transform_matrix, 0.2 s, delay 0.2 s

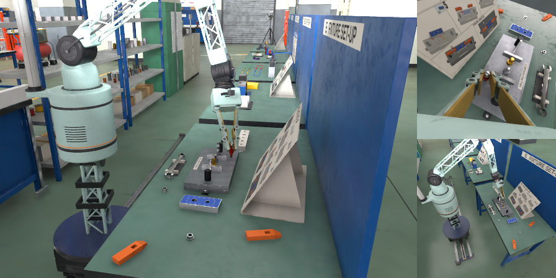R -351 -717 81, -60 -8 -80, -14 99 0, 19. Base. Camera -1640 -615 586, 94 -1 -35, -1 -100 0
matrix: -0.788 -0.141 -0.600 -0.351 -0.112 0.990 -0.085 -0.717 0.606 0.001 -0.796 0.081; gripper: 0.019
base: 0.000 0.000 0.000

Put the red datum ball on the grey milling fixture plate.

matrix: -0.788 -0.141 -0.600 -0.349 -0.113 0.990 -0.084 -0.717 0.606 0.001 -0.796 0.077; gripper: 0.016
